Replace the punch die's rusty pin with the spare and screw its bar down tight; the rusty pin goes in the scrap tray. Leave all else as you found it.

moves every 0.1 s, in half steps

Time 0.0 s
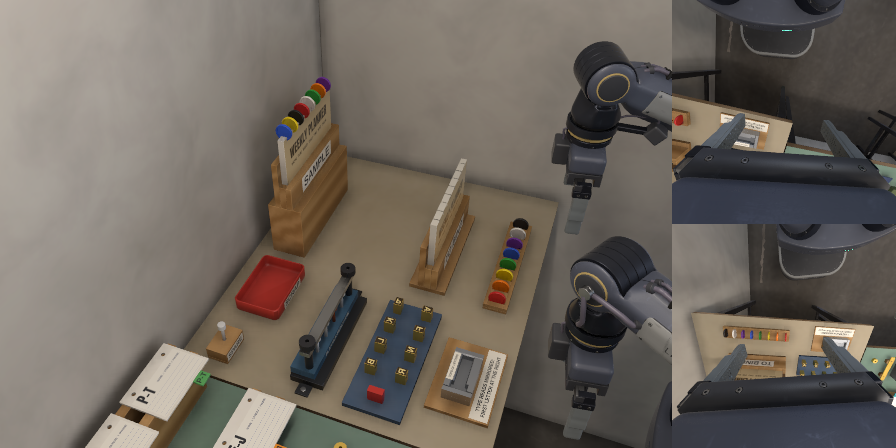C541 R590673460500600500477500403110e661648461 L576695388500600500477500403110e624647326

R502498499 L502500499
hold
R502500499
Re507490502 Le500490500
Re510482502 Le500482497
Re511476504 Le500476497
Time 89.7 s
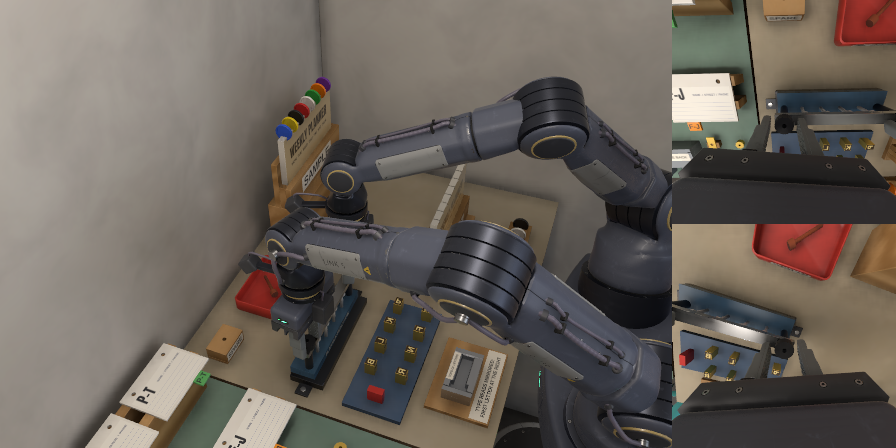C541 R502716468500600500499500600037e573627453 L485715427500600500548500588037e538625378

R501498502500492500500 L501498502500492500500
R503498500500450500500 L501498502500450500500
R503498500500404500500 L503500500500404500500e509488527
R501498502500380500500 L503498500500380500500
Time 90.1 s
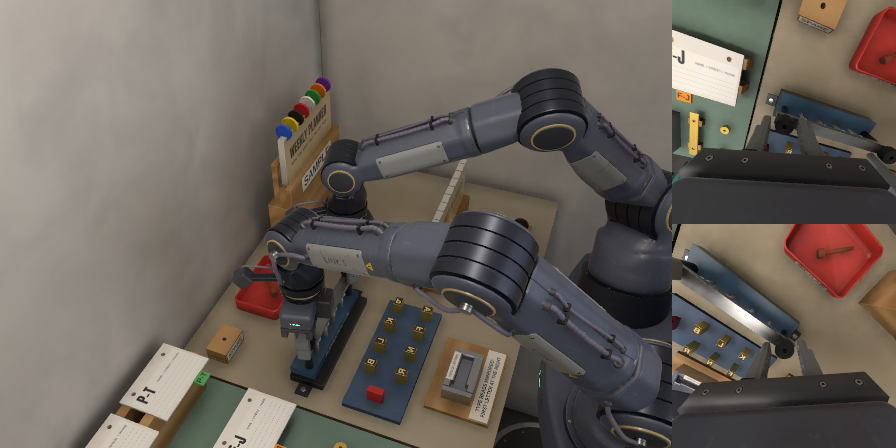C541 R502716468500600500456500590037e573626456 L485716427500600500505500600037e539624380

R501498502500376500500 L503498500500376500500
R503498500500374500500 L501498502500374500500
R503498500498376501500 L501498502500376500500
R503498500498376501500 L503498500499376498500
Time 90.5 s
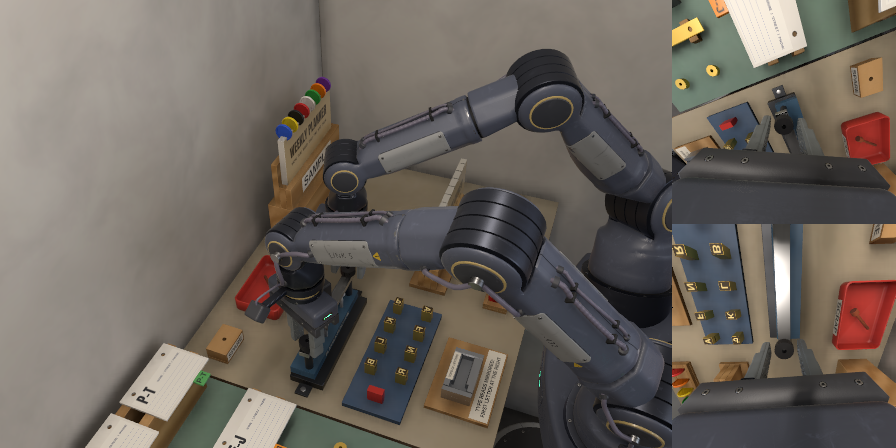C541 R502716468500600500402500521037e573623465 L485715427500600501425500566037e542621386

R503498500500376500500 L503498500499374498500
R501498502500376500500 L503498500498376501500
R501498502500376500500 L503498500498376501500e515494537
R501498502500374500500 L503500500500374500500
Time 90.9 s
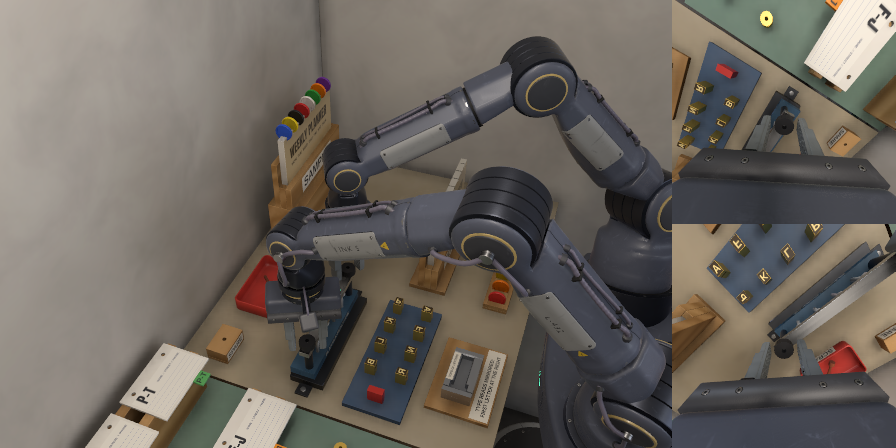C541 R501715468500600500422500437037e572623474 L485716427500600500402500483037e545619392

R503498500500376500500 L501498502500376500500
R503500500500374500500 L502498499500374500500
R503500500500376500500 L503498500500376500500
R503498500500372500500 L503500500500374500500e514502543
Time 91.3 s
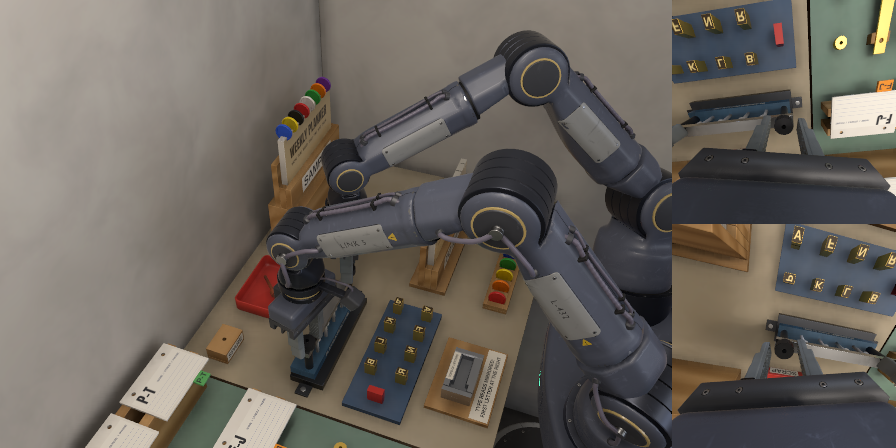C541 R502716468500600500500500400037e572624482 L485716427500600500452500412037e548618399

R502498499500376500500 L503498500500376500500
R502498499500374500500 L500498500500374500500
R503500500500374500500 L502498499500374500500
R503500500500374500500 L502498499500374500500
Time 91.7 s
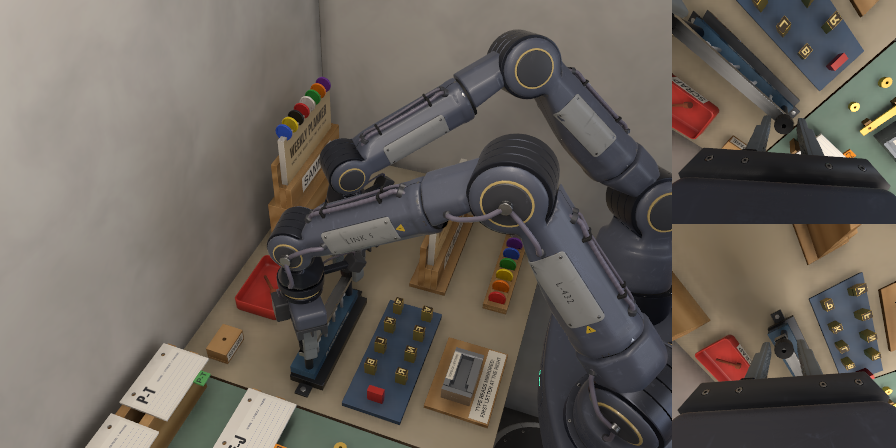C541 R501715468500600500572500430037e571626489 L485716427500600500529500404037e551619407

R503500500500376500500 L503498500500376500500
R502498499500374500500 L503500500500374500500
R502498499500376500500 L503500500500376500500e512516550
R503498500500374500500 L503498500500374500500
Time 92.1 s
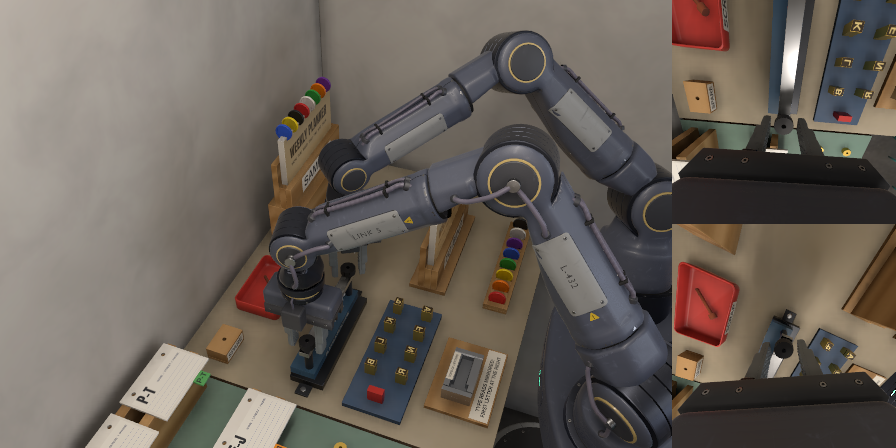C541 R502715468501600500599499513037e569629495 L485716427500600500593500463037e554621416

R503500500498376501500 L503498500500376500500
R503500500498374501500 L502498499500374500500
R502498499500374500500 L502500499500376500500
R502498499500374500500 L502498499500376500500
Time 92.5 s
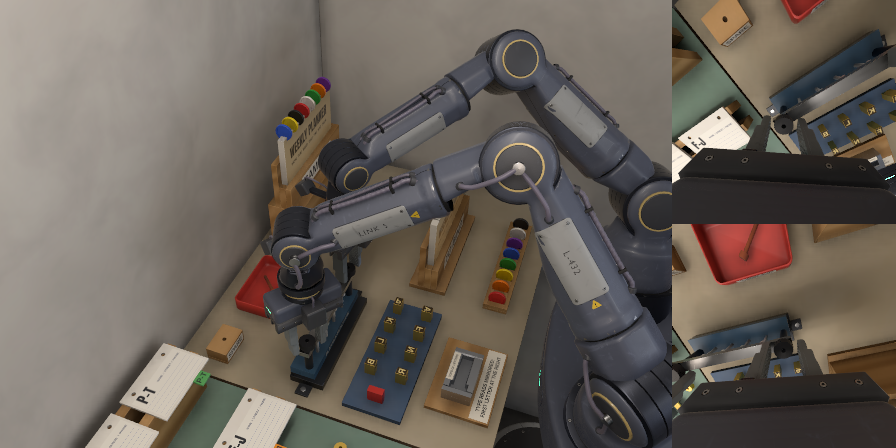C541 R502715468500600500542500591037e568632501 L485716427500600500581500559037e556624425

R502500499500384500463 L502498499500384500463
R501498502498426501500 L503498500500426500500
R503498500500470500500 L503500500500470500500
L502500499
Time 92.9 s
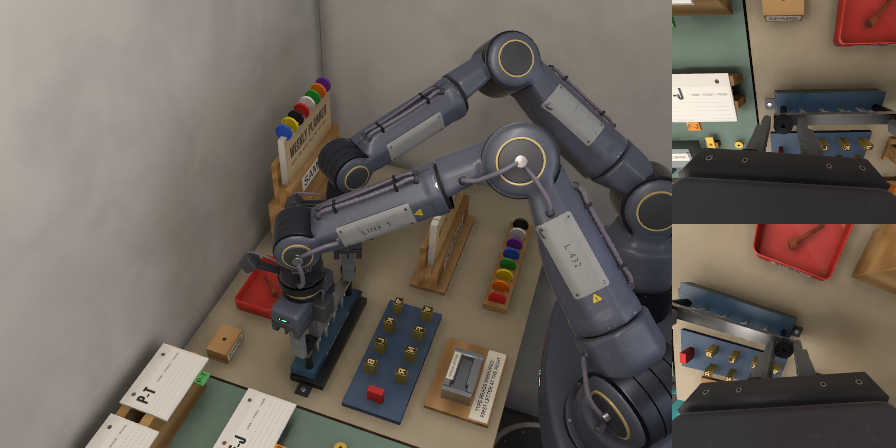C541 R502715468500600500498500600026e568635504 L485715427500600500547500588033e558627430

hold
hold
R501500502501510502500 L502498499500508500500
R503500500500550500500 L502498499500550500500e495496491
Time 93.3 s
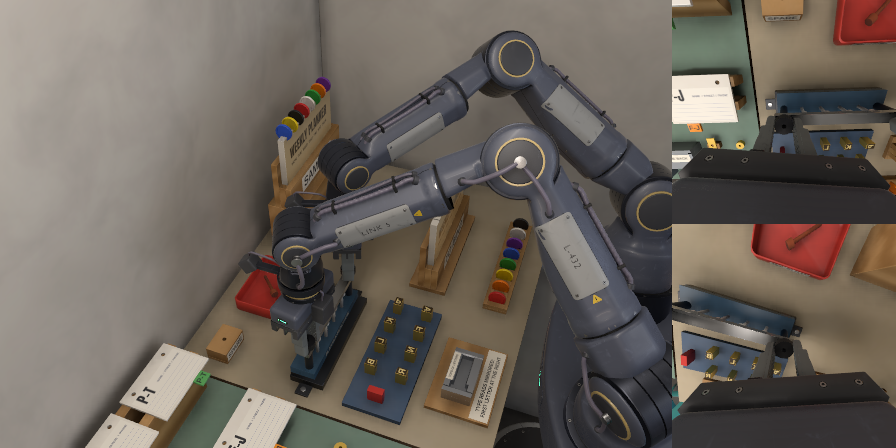C541 R502715468500600500504500600025e568634504 L485716427500600500552499586025e558627429

R503500500500596500500 L502498499500596500500
R503500500500620500500 L502498499500620500500
R501500502502626499500 L503498500500624500500
R501500502502628499500 L503498500500626500500
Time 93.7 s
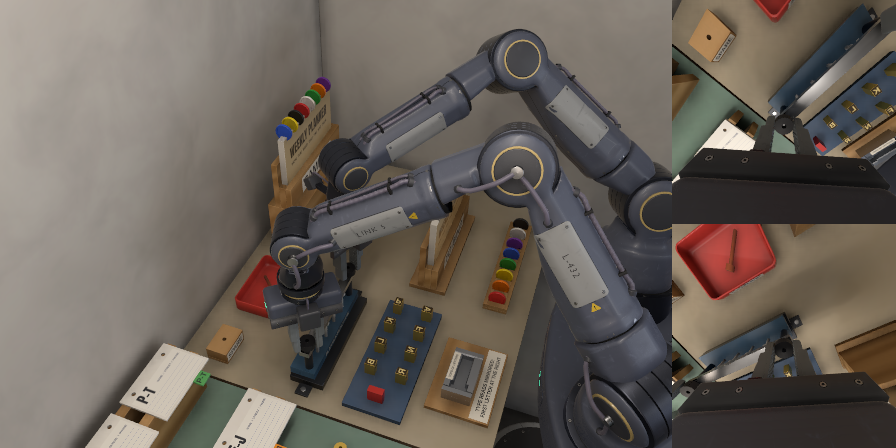C541 R502715468500600499577500564025e569631500 L485716427501600500598499519025e556624423

R501500502502626499500 L503498500500626500500
R501500502502628499500 L503498500500626500500
R503500500502626499500 L503498500503624500500
R503500500502626499500 L503498500502624499500
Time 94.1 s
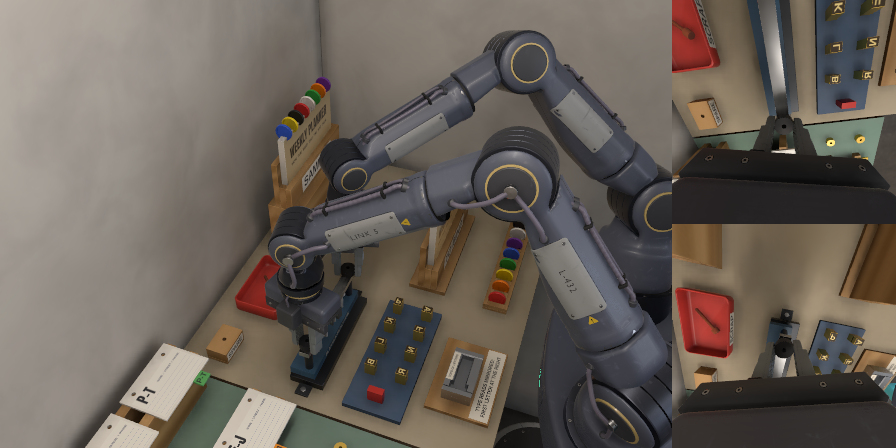C541 R501715468500600499600500490025e570627494 L485716427500600500582500443025e553620413

R503500500502626499500 L503498500500626500500e484494464
R504500502502626499500 L503498500500626500500
R504500502500626497500 L503498500502626499500
R504500502500624497500 L503498500502624499500
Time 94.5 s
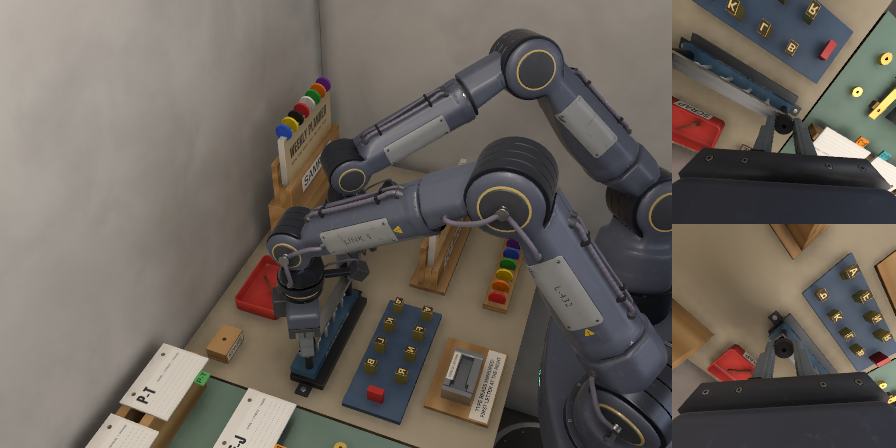C541 R501716468500600500555500416025e571625487 L485716427500600500507500400025e550619405

R503500500499628498500 L503498500502628499500
R503500500500628500500 L503498500502626499500
R503500500500626500500 L503498500502624499500
R503500500500626500500 L503498500502626499500e486506470
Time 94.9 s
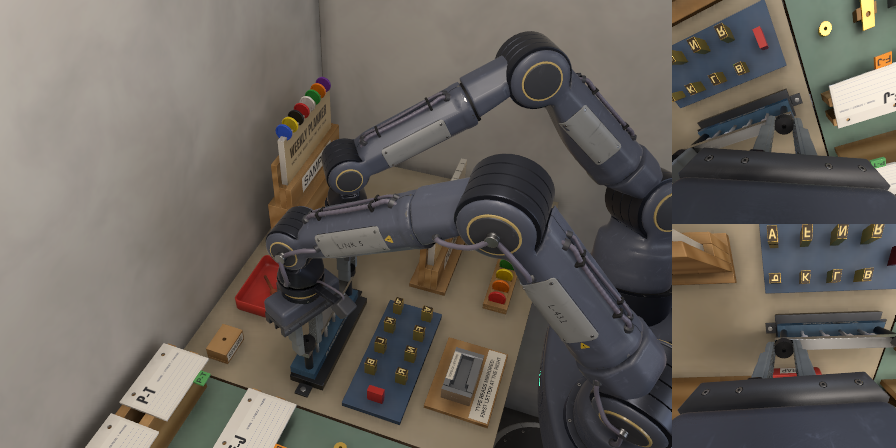C541 R501716468500600500467500406025e572623480 L485716427500600500426500433025e546619397

R504500499499624498500 L503498500502624499500
R504500499499624498500 L503498500502626499500
R504500499500626500500e499502454 L502498499502626499500
R504500499500626500500 L502498499502626499500
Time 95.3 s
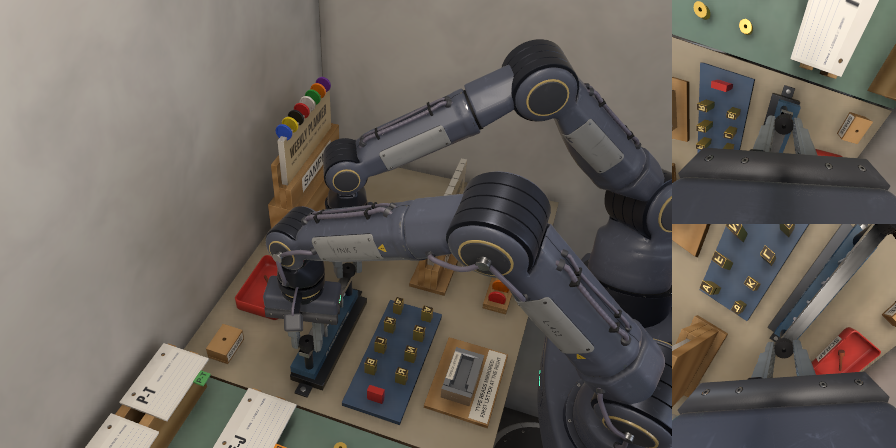C541 R501716468500600500403500478025e573623471 L485716427500600500404500527025e544620391

R503500500500624500500 L502498499502624499500
R503500500500624500500 L502498499500624500500
R503500500500624500500 L502498499500624500500
R503500500500624500500 L502498499500624500500
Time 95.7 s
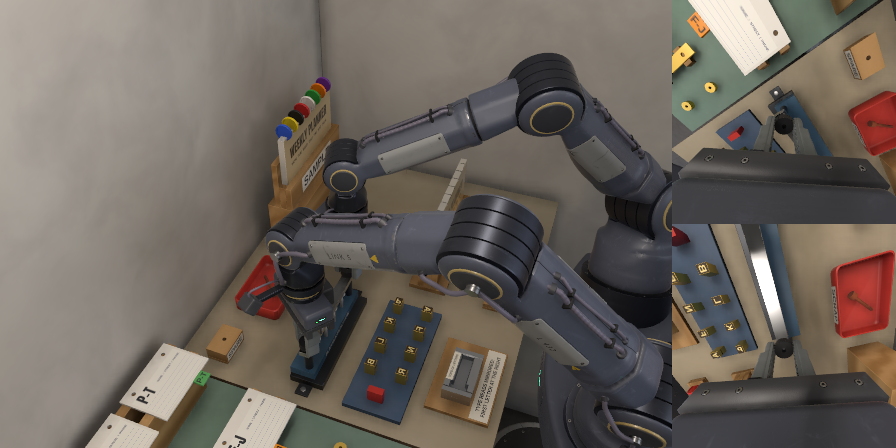C541 R502716468500600500415500552025e573624463 L485716427500600500451500587025e541622384

R503500500500626500500 L502498499500626500500
R503500500500626500500 L502498499500626500500
R503500500500620500500 L502498499500618500500e486512483
R503500500500578500500 L502498499500578500500
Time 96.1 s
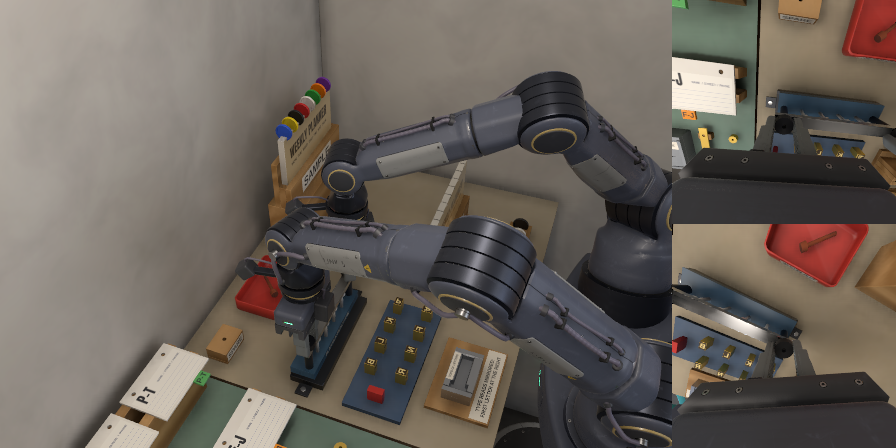C541 R502716468500600500493500600025e573626455 L485716427500600500542500591025e538624379

hold
hold
L503498500500502500500
R503500500500502500512 L503498500500502500512
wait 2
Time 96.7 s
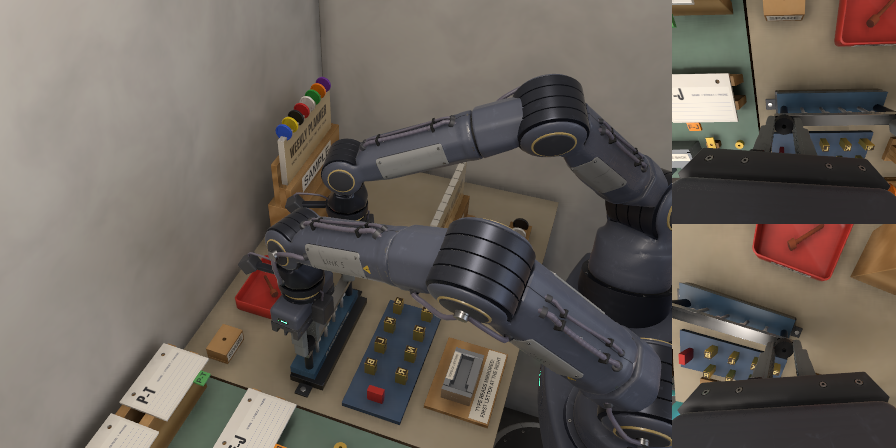C541 R502716468500600500498500600025e573627453 L485716427500600500547500588025e538625379

hold
hold
R500498500
R500498500500494500500 L501498502500494500500
